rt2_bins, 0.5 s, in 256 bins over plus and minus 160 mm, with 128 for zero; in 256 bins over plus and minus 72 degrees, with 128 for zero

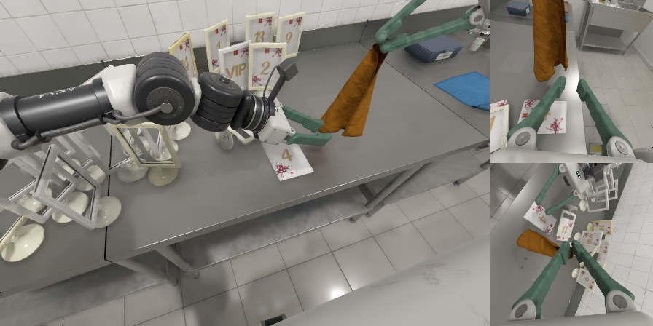R 512 -393 334, 41 58 -71, 47 53 71, 3. L 469 -284 172, -9 -88 -47, -99 10 0, 26. Camera 204 -23 515, 56 -18 -81, -31 -95 0

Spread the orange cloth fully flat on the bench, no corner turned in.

0 128 128 128 128 128 128 244 137 101 116 128 128 124 202
